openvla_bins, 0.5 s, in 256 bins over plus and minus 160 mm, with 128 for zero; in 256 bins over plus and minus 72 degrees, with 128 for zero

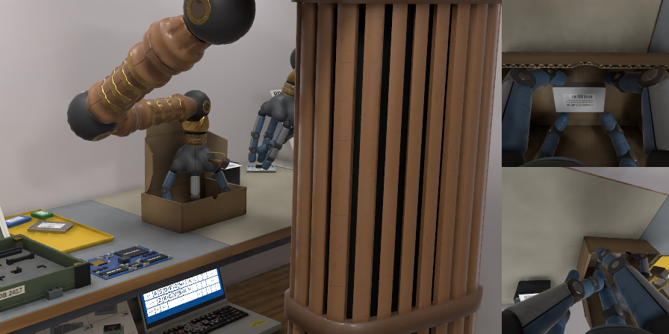R 44 -27 2089, -36 91 20, -91 -29 -30, 0, tips 0 27 160, 32 6 190, -1 36 190, -32 3 190. L -149 113 2080, -1 97 23, 6 23 -97, 89, tips 0 54 179, 54 0 179, 0 -54 178, -55 0 179. Base. Camera 1412, 1 -97 -23

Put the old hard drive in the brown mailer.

128 128 128 128 128 128 0 128 128 128 128 128 128 128 128 128 128 128 128 140 74 104 128 124 127 144 128 137 128 137 128 128 128 119 128 119 128 128 128 128 128
